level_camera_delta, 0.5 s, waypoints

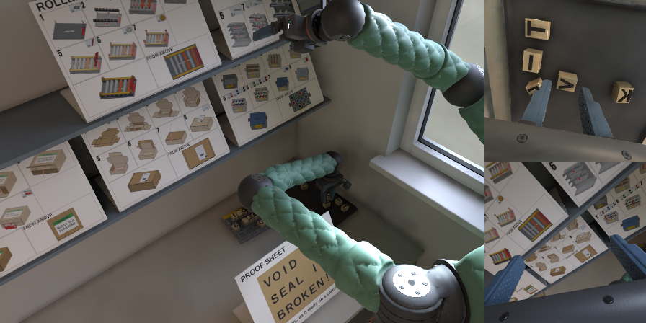R 58 498 982, -61 51 60, 79 46 41, 110. L 295 1387 1279, 0 100 0, -84 0 -54, 36. Base. Camera 1442, -3 67 74, 100 5 0

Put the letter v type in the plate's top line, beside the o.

R499500500 L500529498501499500464 B500500500
